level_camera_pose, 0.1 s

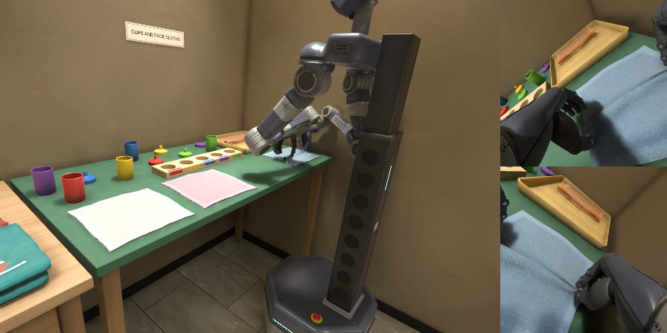R 323 384 1491, -3 100 -2, -77 -1 64, 2, tips 16 34 125, 21 51 126, 3 51 126, -13 47 122, -27 49 109. L 205 376 1326, 2 100 5, 77 2 -64, 52, tips 15 -13 124, 21 -80 125, 4 -81 125, -12 -81 122, -28 -83 109. Base. Camera 417, 2 33 94, 100 -7 0
R581596623497600498423499564002t500500500i500500500m500500500r500500500l500500500 L551594581502600505577502436052t500500500i500500500m500500500r500500500l500500500 B500500500

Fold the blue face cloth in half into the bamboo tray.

R581596623496600498423499564000t500504499i500497499m500499500l499501500 L553595579502600505577502436052r500501500l500501500
